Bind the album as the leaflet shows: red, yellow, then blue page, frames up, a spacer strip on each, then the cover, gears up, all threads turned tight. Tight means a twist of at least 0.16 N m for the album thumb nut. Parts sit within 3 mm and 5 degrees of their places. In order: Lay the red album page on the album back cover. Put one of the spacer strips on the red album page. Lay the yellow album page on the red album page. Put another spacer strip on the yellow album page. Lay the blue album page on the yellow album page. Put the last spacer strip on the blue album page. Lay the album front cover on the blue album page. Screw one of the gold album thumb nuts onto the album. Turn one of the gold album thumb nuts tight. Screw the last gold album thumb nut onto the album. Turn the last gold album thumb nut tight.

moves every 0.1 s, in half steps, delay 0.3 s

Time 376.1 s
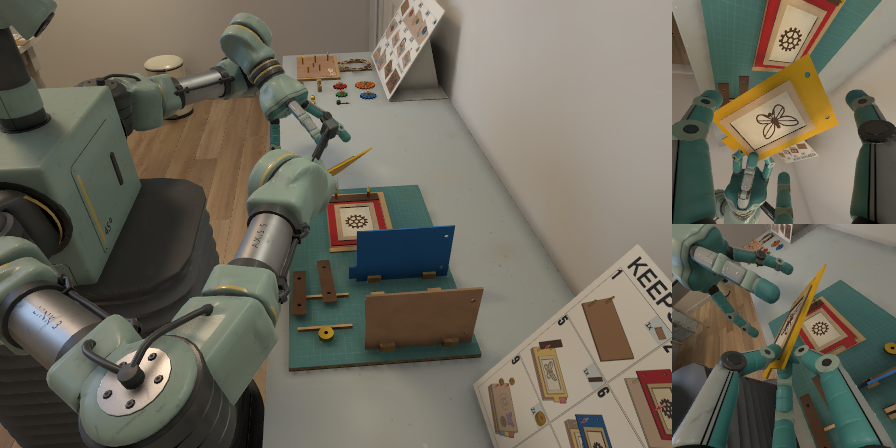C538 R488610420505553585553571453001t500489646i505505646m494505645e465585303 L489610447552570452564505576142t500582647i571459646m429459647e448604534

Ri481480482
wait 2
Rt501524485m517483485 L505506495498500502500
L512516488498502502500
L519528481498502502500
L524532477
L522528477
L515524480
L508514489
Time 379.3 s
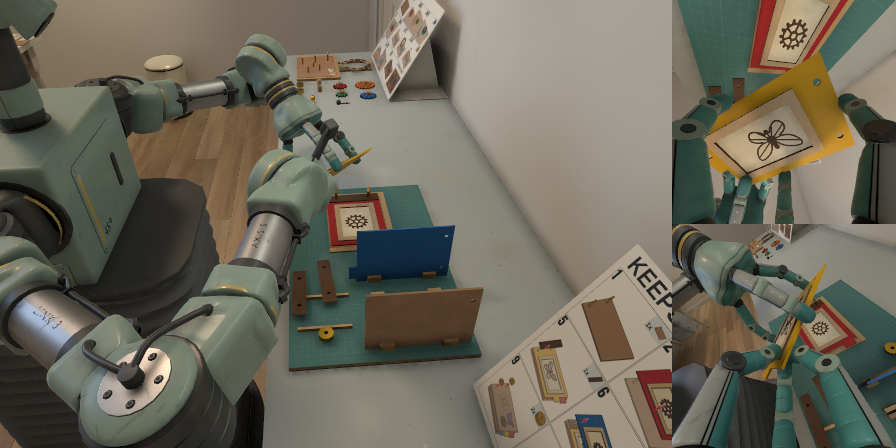C538 R488610420505553585553571453004t500487647i506506647m493505646e465585303 L495618442551570450565506576130t500573648i563465647m435464647e451611530

R498498500t500498499i502501499m498501499
Rt500497499i503501499m497501499
Rt500493500i510504500m493503500
Rt500491500i513505500m491504501
Rt500495500i510504500
Rt500499500i505502501m495502501
Rm497501501
R497494493
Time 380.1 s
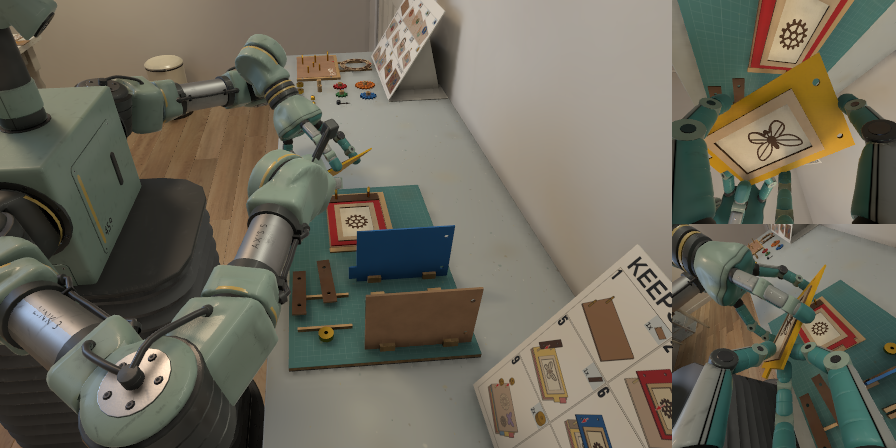C538 R488610420505553585553571453022t500478646i516510646m485509645e465585303 L495618442551570450565506576130t500573648i562465647m435464647e451611530

R496488485 Lt500493501m514505503
R497480467498502498500 L500500500500498502500
R499474449495506495500 L504504503503492509500
R508478436485518492500 L509514507506486515500
R518492432472530484500 L514522512511478524500
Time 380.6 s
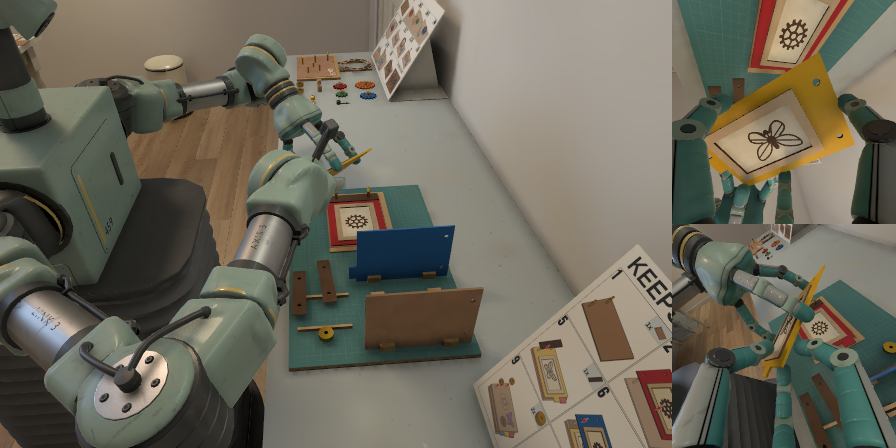C538 R488609418505553585553571453027t500478646i519511647m482510646e463585301 L495618442551570450565506576130t500573648i563465647m435463647e451611530

R526504431461540478500 L520532517513470532500
R533510430457546475500 L525540522518460541500
R535510428455550473500 L529546525519456545500i486505503
R537512429455550473500 L532550527521452550500
R535510430455550473500 L532552527521452550500
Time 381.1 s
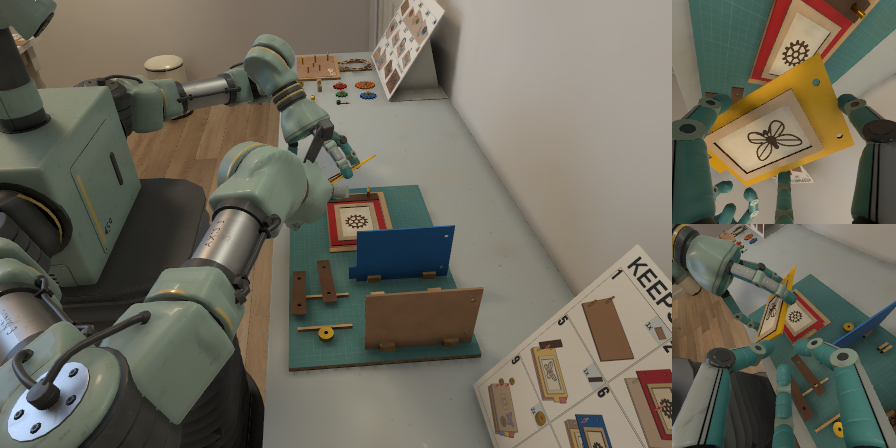C538 R492608403526565571549555432027t500479646i519511647m482510646e455574295 L498623444545581463551511585130t500573647i563465647m436463647e455606526

R534512434455548473500 L532550527521452548500
R531510440459544476500 L529546525520458543500
R526508449465538479500e517446551 L525538522519464537500
R518506460472530484500e515456547 L520530517514472530500
R512504472479522489500e512468538 L512520512509478522500
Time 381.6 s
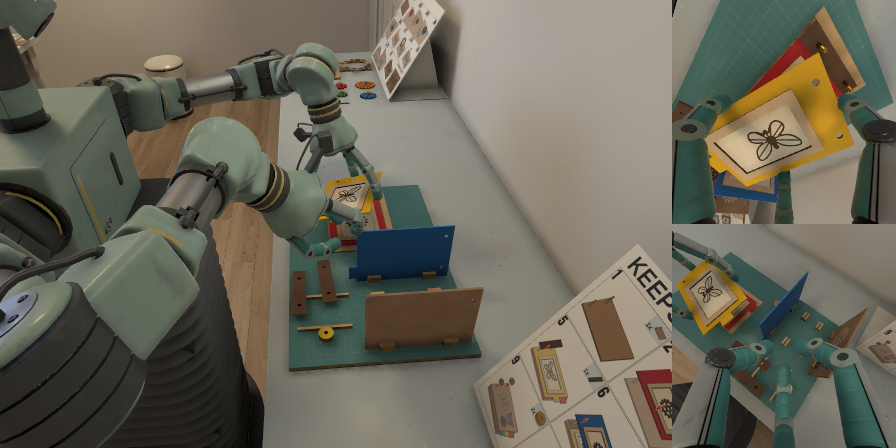C538 R502611386561573531525519405027t500479646i519511647m482510646e454561300 L505636451519598489512509599130t500573647i563464647m436463647e463600515

R507502483487514494500e510482526 L507512507506486513500
hold
hold
hold
hold
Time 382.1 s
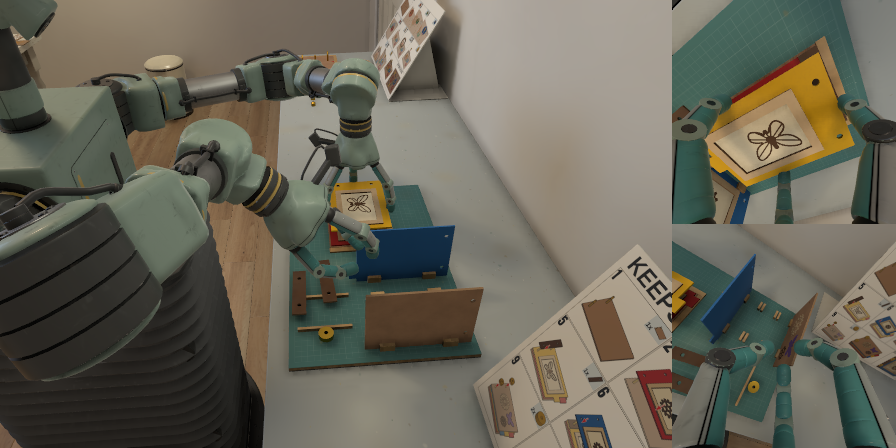C538 R506613378571570505507500400027t500479646i519511647m482510646e456554307 L509642455500600499493501600130t500573647i563464647m436463647e467598509

L498498502
hold
hold
hold
Lt500494501i486504502
hold
hold
R498498502
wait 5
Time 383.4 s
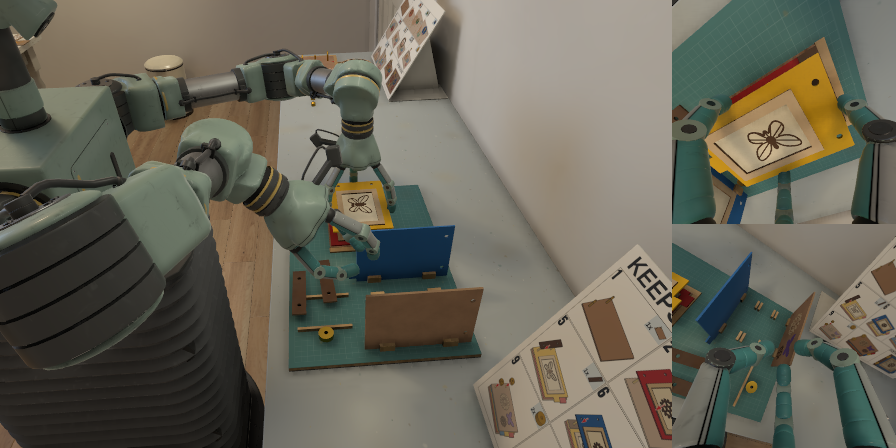C538 R507613378572570505507500400027t500479646i519511647m482510646e456553308 L509642455500600500493500600130t500572647i562464647m435463647e467598510

L495500507
L490502515
L489506517500500502500
L492508513t500495501i486505502m515505503
L495508505
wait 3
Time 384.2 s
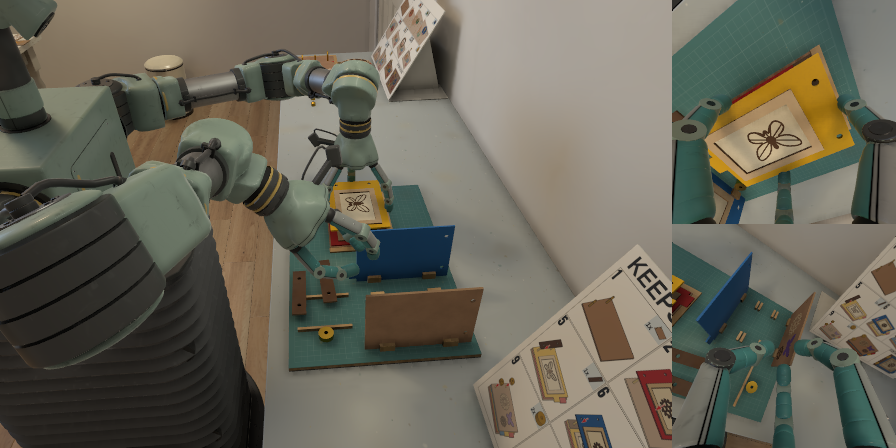C538 R506613378572570505507500400027t500479646i519511647m482510646e456553308 L507644457499600500493500600130t500572647i562464647m435463647e466599512

hold
L498500502
L498504502
L498508502
L498510502500502498500
L498510502
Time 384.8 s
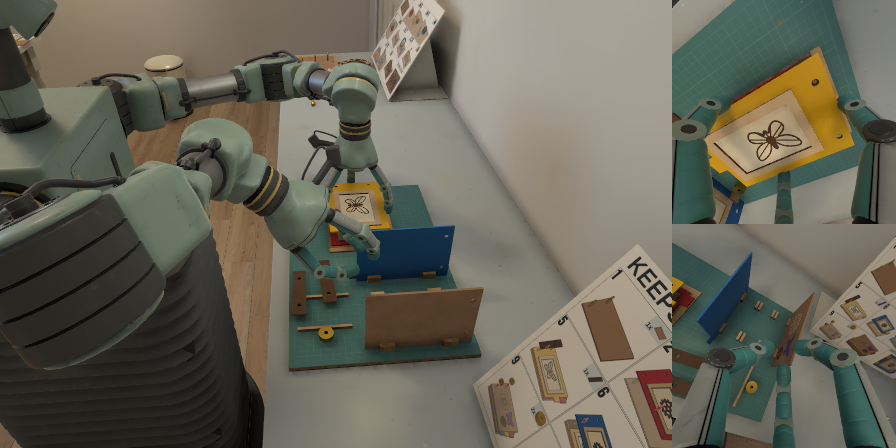C538 R507613378572570505507500400027t500479646i519511647m482510646e456553308 L507645457499600500493500600130t500572647i562464647m436463647e466600512

L498510502
L498510500
L498512500
L498512500
L498512500
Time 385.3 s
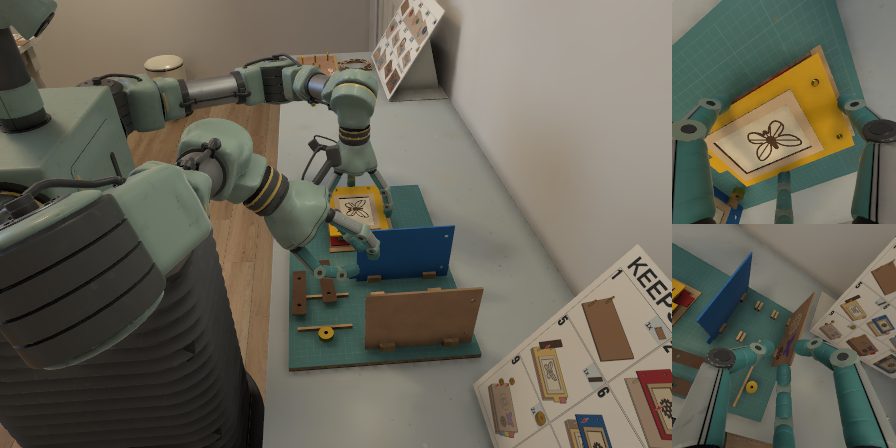C538 R506613378572570505507500400027t500479646i519511647m482510646e456553308 L507648458500600500494500600130t500572647i562464647m436463647e465602512

L498512500
hold
Lm516505503
hold
Lt500496501
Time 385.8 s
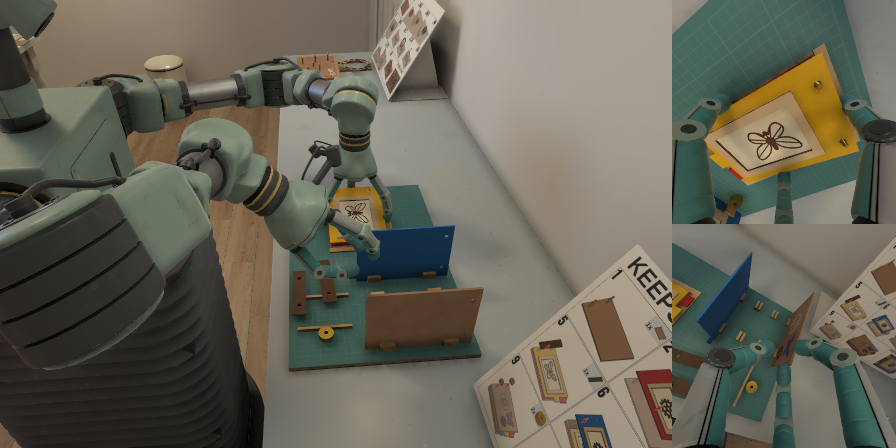C538 R507613378572570505507500400027t500479646i519511647m482510646e456553308 L507651457499600500494500600130t500572647i562464647m436463647e465604512

Li485505502
Lm515505503
hold
Lt500497501i490503502m511503502
Lt500499500i497501501m503501501
L498496502t500501500i501500500m499500500
L498494502t500502500i502499500m498499500
L498490500t500504500i503498500m497498500
L498482500t500505500i504497500m497498500
L498472500t500506500i505497500m497498500
L498460500
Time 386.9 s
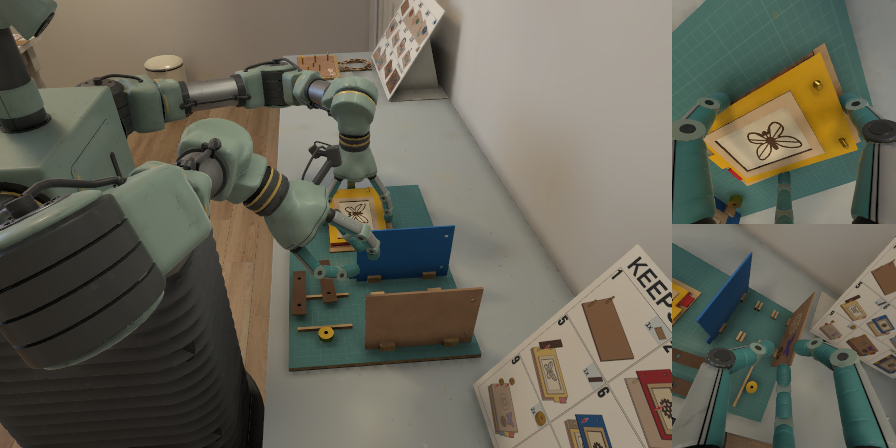C538 R507613378572570505507500400027t500479646i519511647m482510646e456553308 L507650458500600500494500600136t500575647i565463647m433461647e465603512

L498454500t500503499i502499500m499499500
L498458500
L498466500
hold
hold
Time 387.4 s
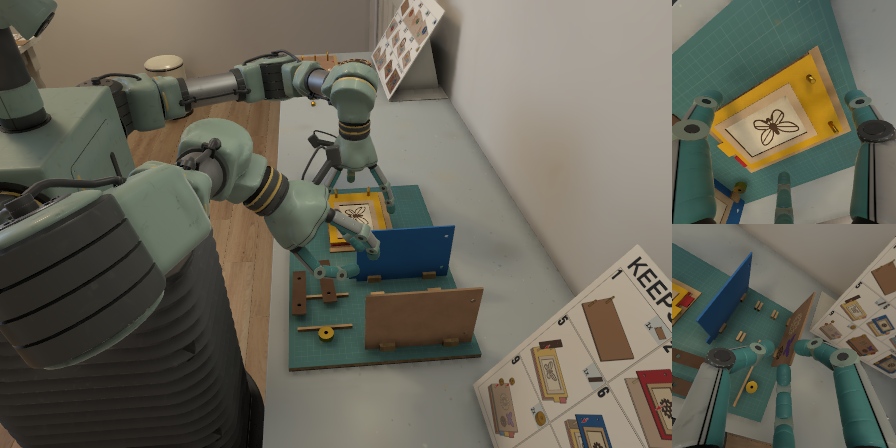C538 R506613378572570505507500400027t500479646i519511647m482510646e456553308 L507643457500600500494500600142t500582647i571459647m429459647e465598512

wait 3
L495498495500504500500t500494500i496502500m504502500
L494498489500510500500t500487500i490506500m510506500
L491500482500518500500t500488500i490506500m510506500
L489500476500522500500t500491500i491505500m509505500
L486502470498528498500t500494500i491505500m509505500
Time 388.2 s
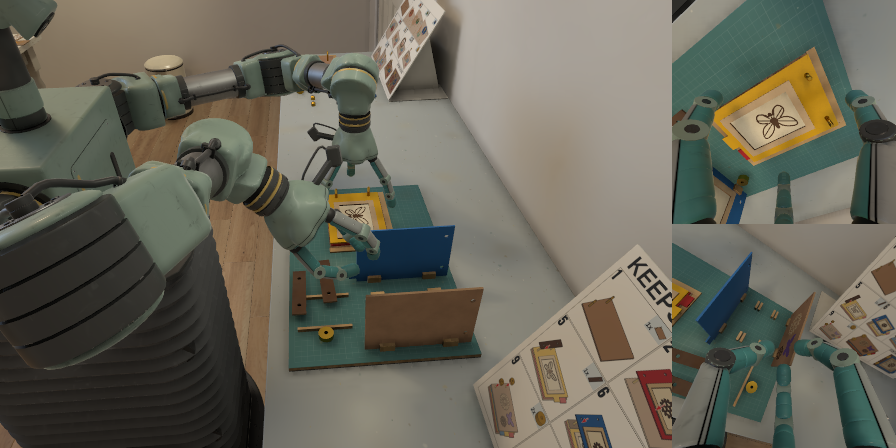C538 R507613378572570505507500400027t500479646i519511647m482510646e456553308 L507641457500600500495500600141t500578647i568461647m432461647e466596512

L485502463498534498500t500495500i491505500m509505500
L481504455498542498500t500495500i491505500m509505500
L479504448498548498500t500494500i491505500m509505500
L476506444498552498500t500493500i491505500m509505500
L476506442498554498500t500492500i490506500m509506500
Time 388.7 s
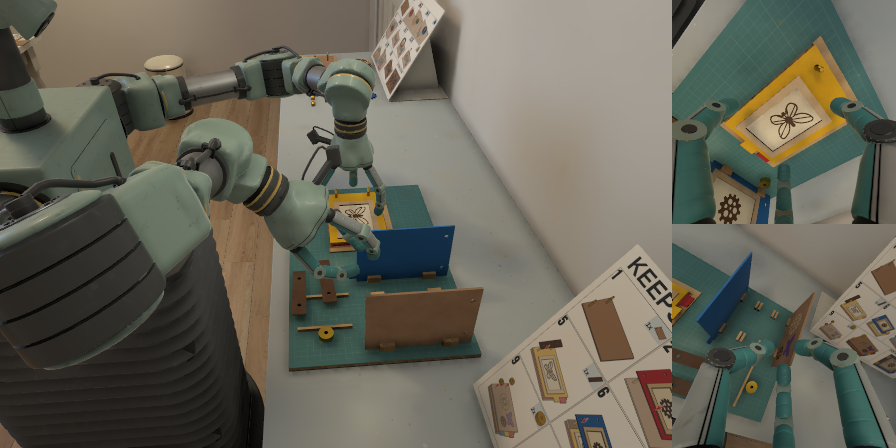C538 R507613378572570505507500400027t500479646i519511647m482510646e456553308 L505641450500600499516500599107t500564647i553470647m447470647e468596508

L477506440498556498500t500492500i490506497m509506498
L475506440496558497500t500492500i490506493m510506493
L475506440496558497500t500492500i490506489m511506489
L475506440496556497500t500490497i490506489m511506488
L477506440498556498500t500488492i492505492m508505492
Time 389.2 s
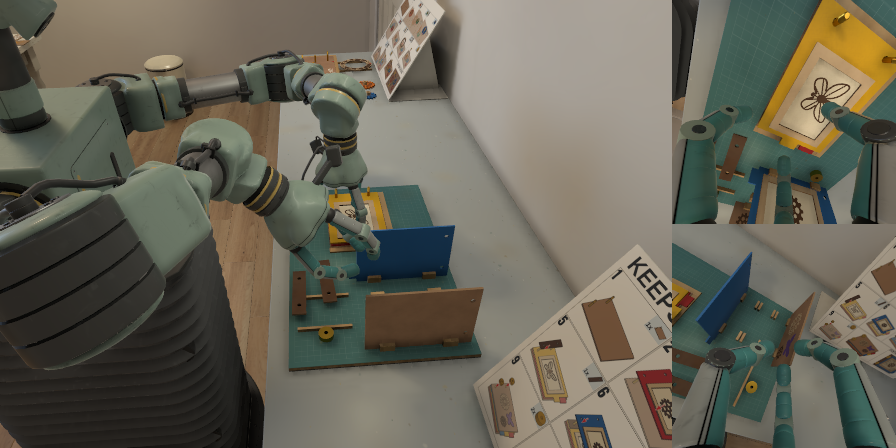C538 R507613378572570505507500400027t500479646i519511647m482510646e456553308 L500643437501600498555501584078t500553647i538478645m461478646e471596501

L477506440498556498500t500488489i497502496m503502496
L476504444498554498500t500488489i498501499m502501499
L478504446496550497500t500492497i497501499m503501499
L481504455496544497500t500500504i494503498m506503498
L482504459498540498500t500504503i499500500m501500500e509508467
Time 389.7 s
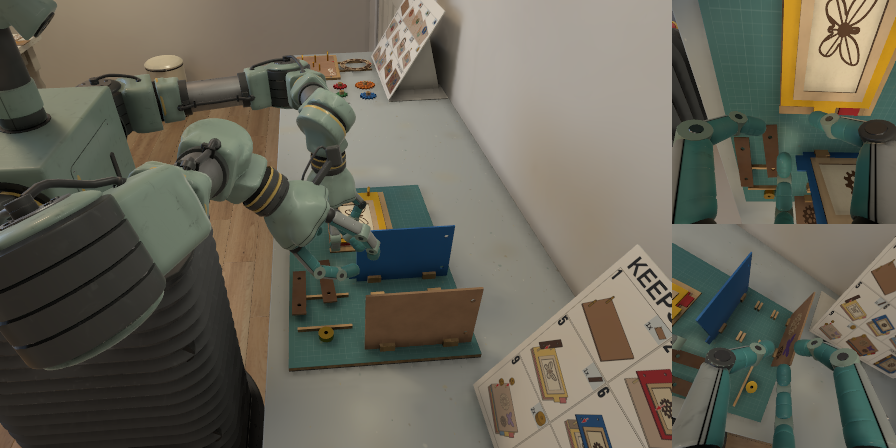C538 R507613378572570505507500400027t500479646i519511647m482510646e456553308 L495645423502600496586501552047t500535637i526485633m474485633e474596492

L485502467498534498500t500500496i501499501
L488502472498526498500t500497494
L491500480498520500500t500497496i501500500
L492500487500514500500t500500499i498502499m502502499
L495498493t500499500i501500500m499500500
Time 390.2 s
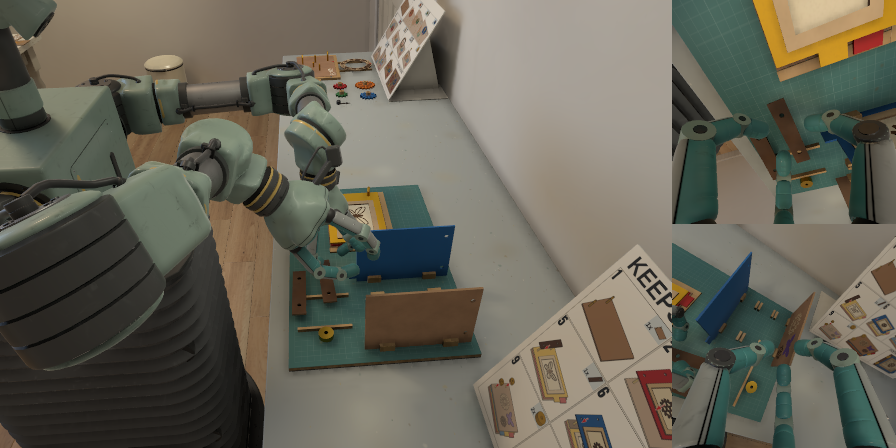C538 R507613378572570505507500400027t500479646i519511647m482510646e456553308 L492646413502600494598500521041t500532635i523486632m477486632e476596485

Lt500498500
hold
Lt500499500
hold
hold
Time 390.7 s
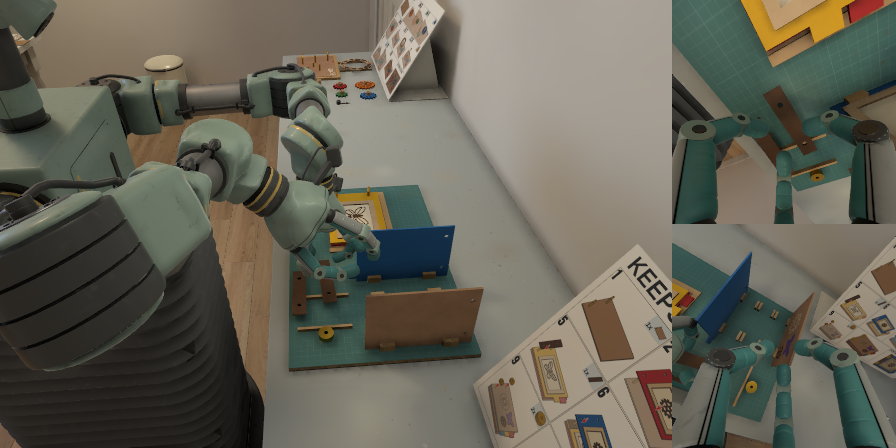C538 R507613378572570505507500400027t500479646i519511647m482510646e456553308 L491647411501600493599500514040t500528633i524486633m476486632e476596483

hold
hold
L497498504
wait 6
L498506502
L498518502498500500500
L500530502
L500536502
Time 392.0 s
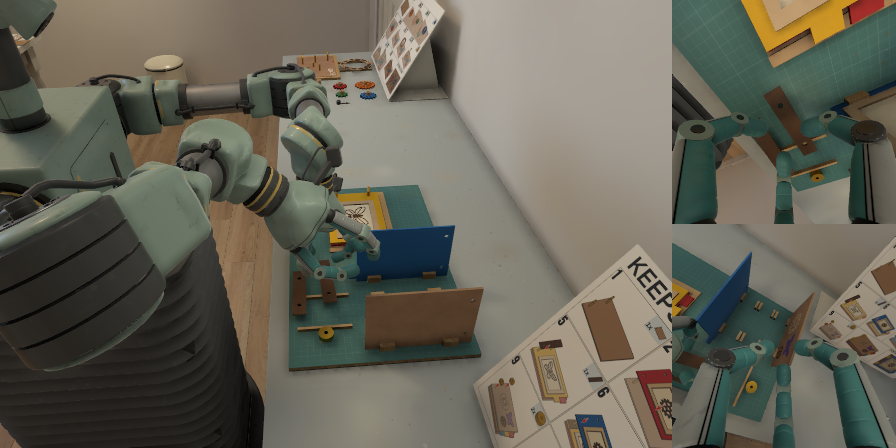C538 R507613378572570505507500400027t500479646i519511647m482510646e456553308 L491647411501600493599500514040t500528633i525486633m476486632e476596483

L500532502
L498524500
R498496502 L498512500
hold
L498500502
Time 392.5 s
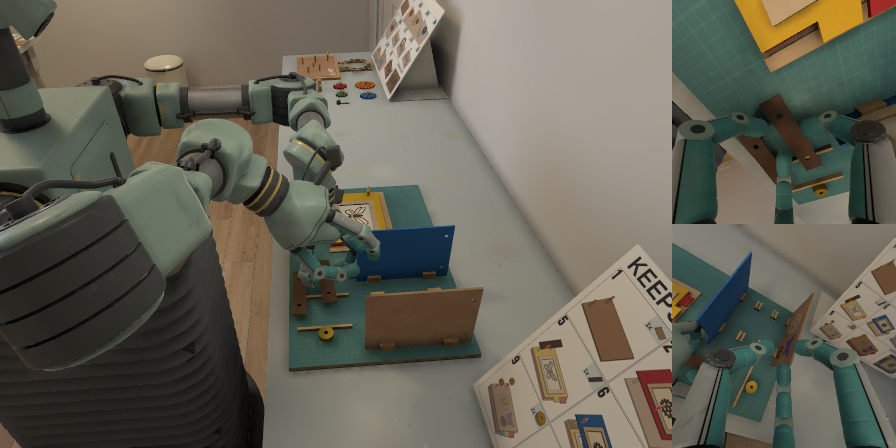C538 R507613378571570505507500400027t500479646i519511647m482510646e456553308 L491654411501600493599500514040t500528633i525486633m476486632e476601484

hold
hold
hold
L498496502t500496500i496502500m503502500
Lt500495500m504502500
Lt500495500i496502500m504502500
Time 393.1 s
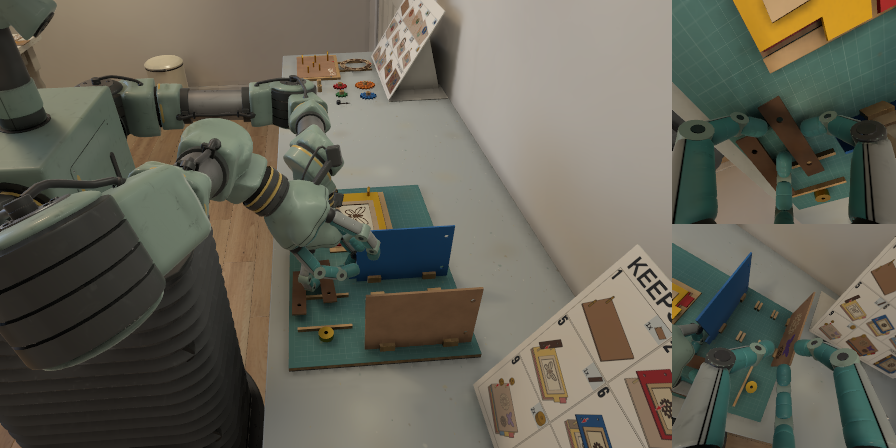C538 R507613378572570505507500400027t500479646i519511647m482510646e456553308 L491655411501600493599500514040t500528633i525486633m476486632e476602484

Lt500497500i496503500m504502500
Lt500502500i496503500m504502500
Li495503500m499500500
L498500502
Lt500497499i498501498m503502499
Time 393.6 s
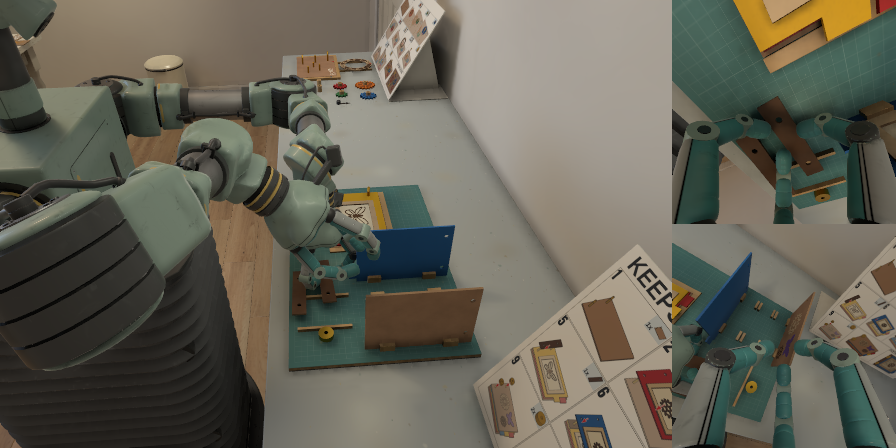C538 R507613378572570505507500400027t500479646i519511647m482510646e456553308 L491655411501600493599500514031t500524633i520488633m480488633e476602484

L498500502t500495498i497502497m506504497
hold
Li497503498
Lm504503498
L498500502
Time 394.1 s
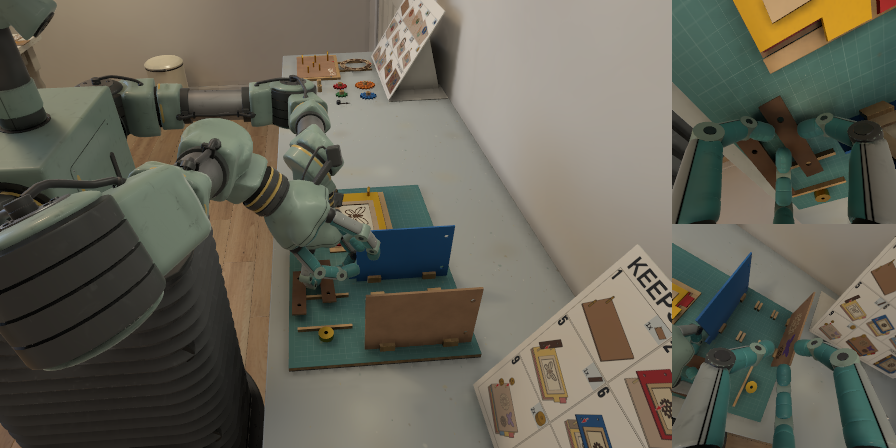C538 R507613378572570505507500400027t500479646i519511647m482510646e456553308 L491655411501600493599500514027t500525632i516490632m482489632e476602484

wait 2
L498490502
L498480502
L499466506500496500500
R497498504 L502456514500490502500
R496502516 L506454539500470502500
R494508529 L514454567501450504500
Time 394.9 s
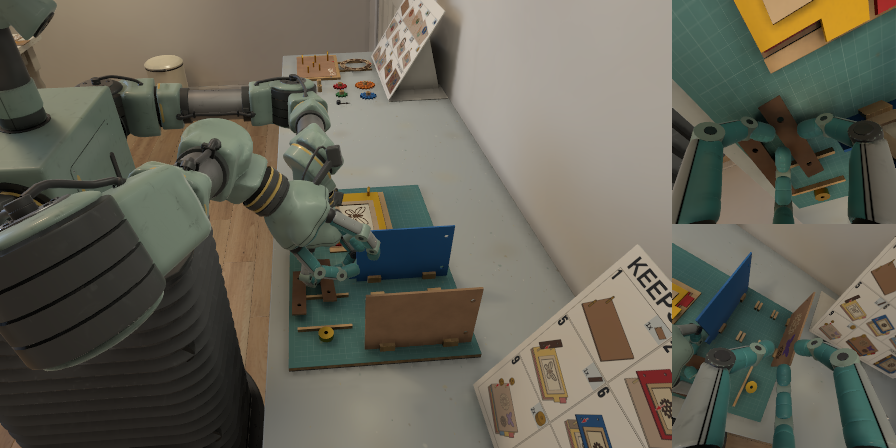C538 R507613378571570505507500400027t500479646i519511647m482510646e456553308 L491654411501600493599500514025t500525633i516490632m484490632e476600484

R490514551 L519458592503430505500
R490520569 L523460605503420507500
R487528587 L524466611503414505500
R483534597 L526472613503412505500
R484532595 L526478613505412505500
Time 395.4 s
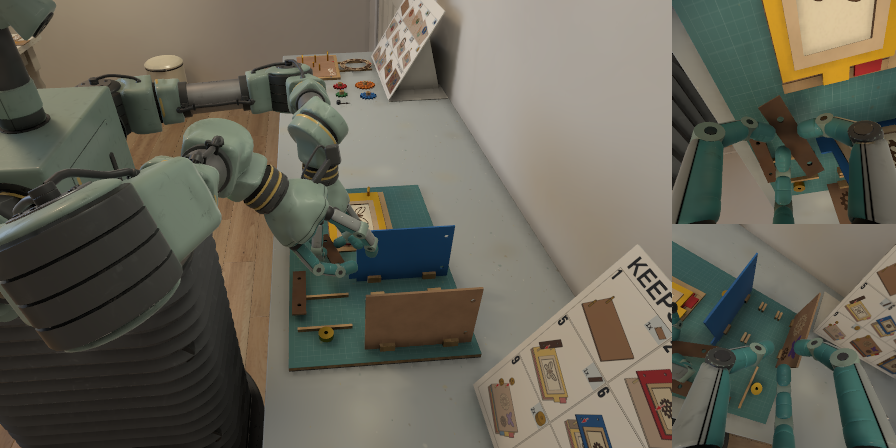C538 R506615384571570505507500400027t500479646i519511647m482510646e461552316 L494644423501600494589502546025t500525633i516490632m484490631e473595495

R486526583 L526484613505412505500
R489518561 L524494609506414503500
R490512541 L521502602504418501500
R493506521 L517510588504430501500
L514514571504444501500
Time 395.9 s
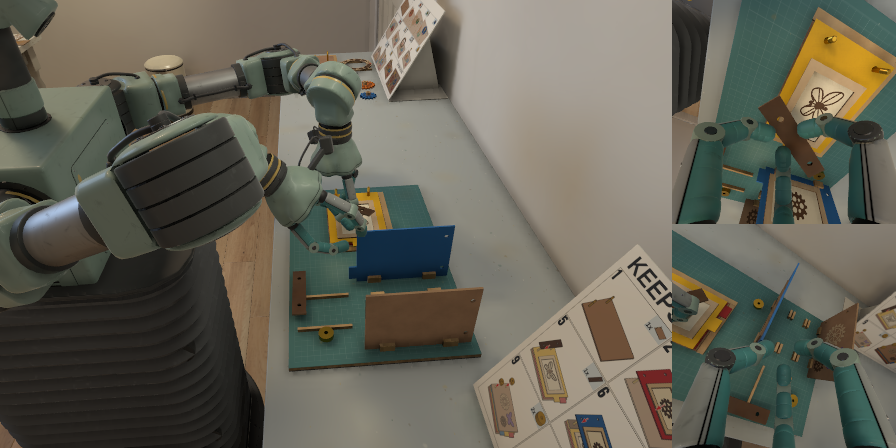C538 R503622403572570504507500400027t500479646i519511647m482510646e471553339 L500639449500600497539503592025t500525633i516490632m484490631e466594512

L510520542504466501500
L503524519502484500500
R498498498 L500518502
hold
hold
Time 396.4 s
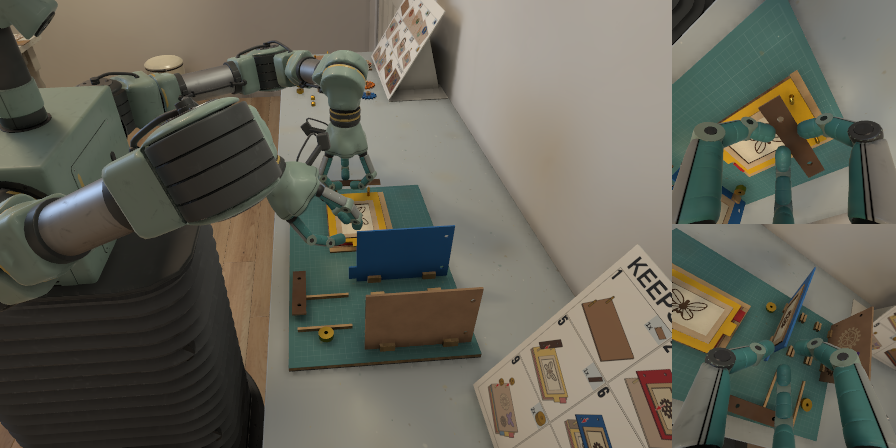C538 R502623408572570505507500400027t500479646i519511647m482510646e472553342 L503643466500600500495500600025t500525633i516490632m484490631e461598520

hold
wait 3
R500498498 L499498496
hold
hold
hold
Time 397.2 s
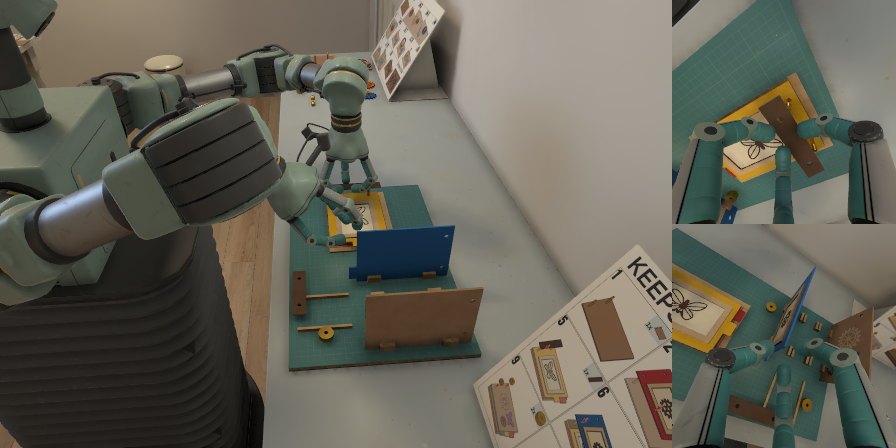C538 R502624408572570505507500400027t500479646i519511647m482510646e472553342 L504645466500600500494500600025t500525633i516490632m484490631e461598520

R496496497
hold
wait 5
R506506499500500498500 L495498507510498501500
R514516498 L494500515520496503500
R526528500 L496504516522496503500
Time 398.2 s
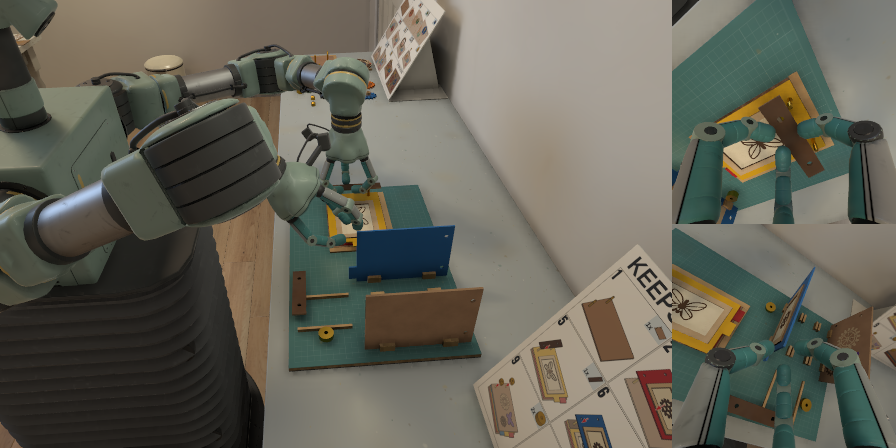C538 R502623407572570505507500400027t500479646i519511647m482510646e472553342 L504645465500600500494500600025t500525633i516490632m484490631e461599520

R533532499 L496508512518498503500
R530530500 L497506506
R522522499
R512512500
hold
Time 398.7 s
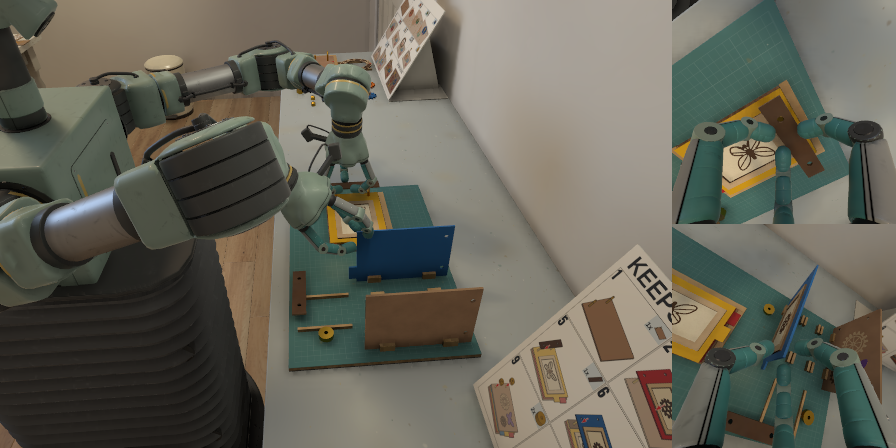C538 R508629407572569505507500400027t500479646i519511647m482510646e475558342 L503646469498599512492488599025t500525633i516490632m484490631e462595517

hold
hold
L498498500
hold
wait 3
L498502498
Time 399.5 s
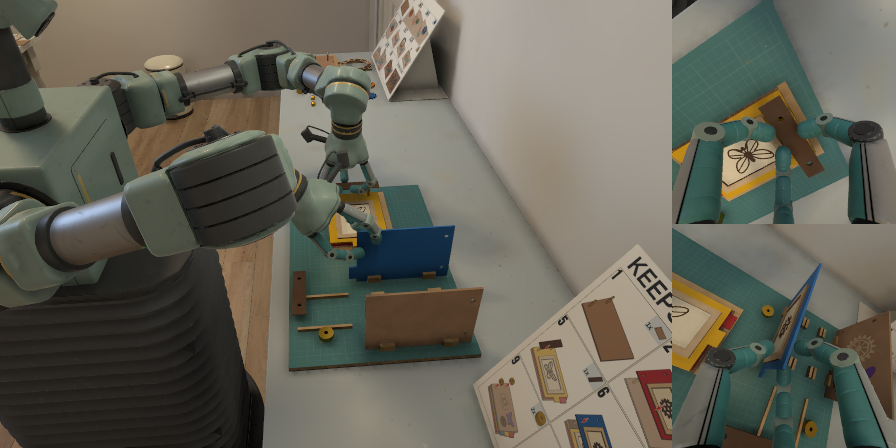C538 R510631408572569505507500400027t500479646i519511647m482510646e476560342 L503646469498599512492487599025t500525633i516490632m484490631e462595517

L498506498
L498510498
L498510500500500498500
Re502506498 L498512500e503518496
L498512500e503516496
Re500500500 L498512498e503516494
L498510498e503514494
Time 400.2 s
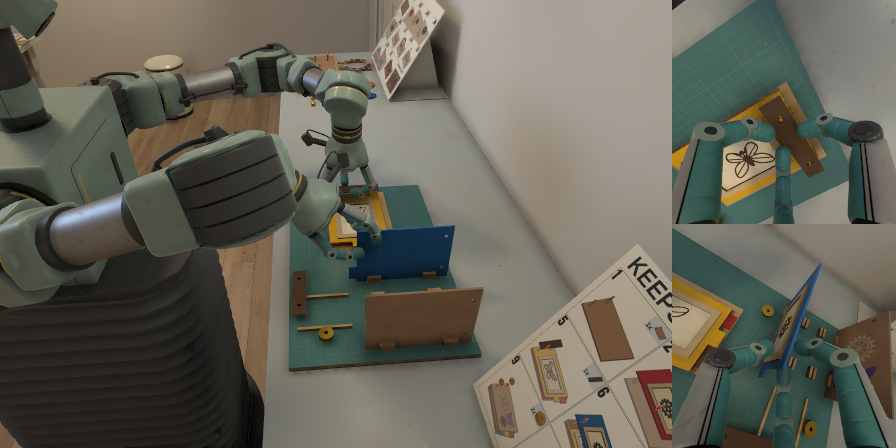C538 R510631408572569505507500400027t500479646i519511647m482510646e476560342 L503649469498599513492487599025t500525633i516490632m484490631e462597518

L498510498
L498508500
L496506499
hold
hold
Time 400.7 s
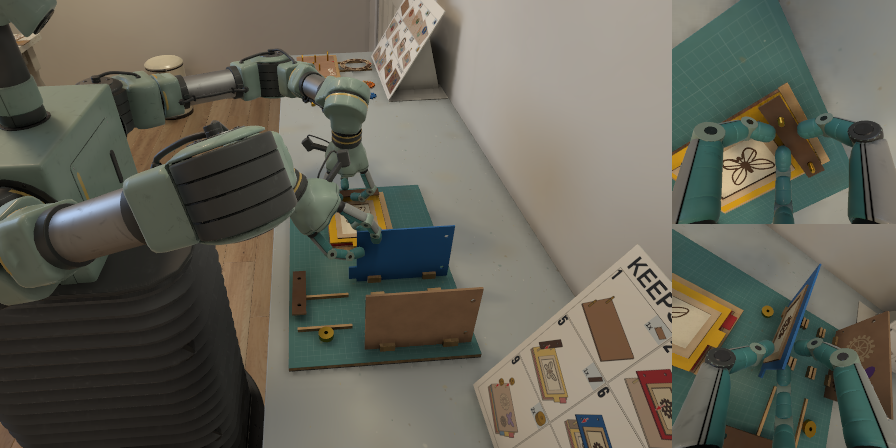C538 R510631408572569505507500400027t500479646i519511647m482510646e476559342 L503652469498599513492487599025t500525633i516490631m484490631e462600517

Rt500505500i495497500m504498500 L498498500502500500500i499502499m501502499
L498496500t500499499i502500500m498500500
Rt500505500i495497500m504498500 L498488500t500502500i507497501m494497501
Rt500505500i495497500m504498500 L498476500t500503501i508496502m492496502
Rt500505500i495497500m504498500 L498460498t500503500i507497501
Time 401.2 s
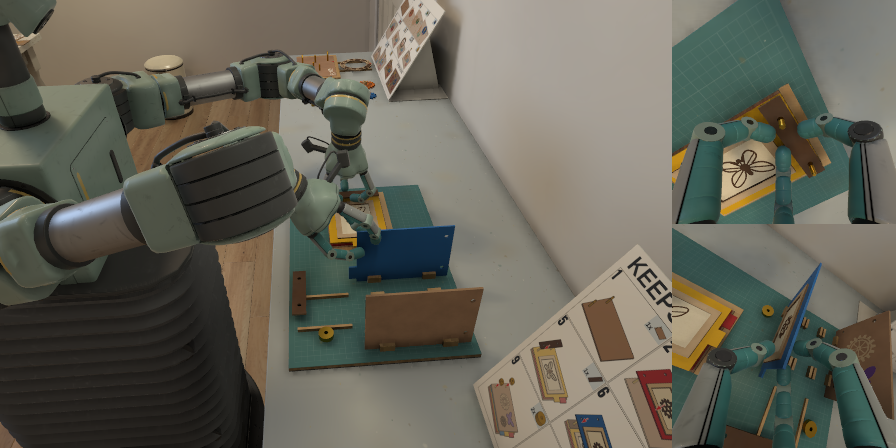C538 R510631408572569505507500400020t500482647i516509647m484509647e476559342 L503652469498599513492487599025t500525633i515490631m484490631e462600517

Rt500505500i495497500m504498500 L498448498
Rt500501500i494497499m505497500 L498448498
Ri494496499m505497500 L498456500
Ri494496499m500500499 L498474500
Rt500507497i495496496m505497496
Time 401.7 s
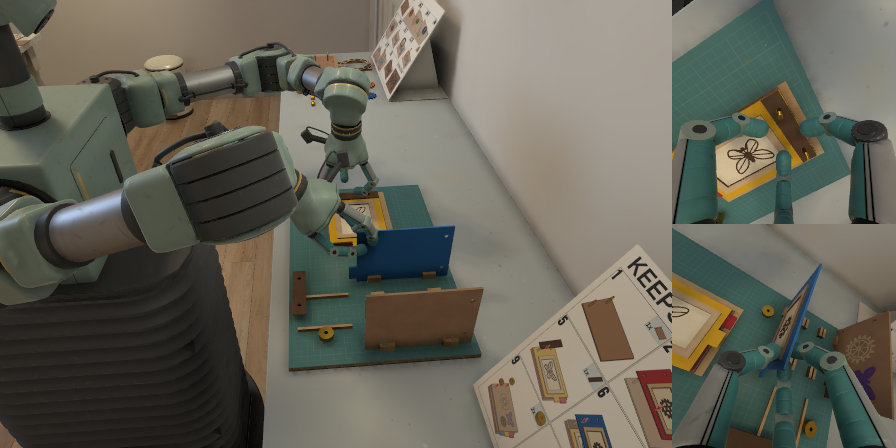C538 R510631408572569505507500400009t500487647i510507648m489507647e476559342 L503644469498599513492487599039t500528632i524486632m477486633e462594517

Rt500516492i486491489m515491490
Rt500523487i478486481m523486483
Rt500523486i476484480m524484482
Rm522485482
Ri477483480
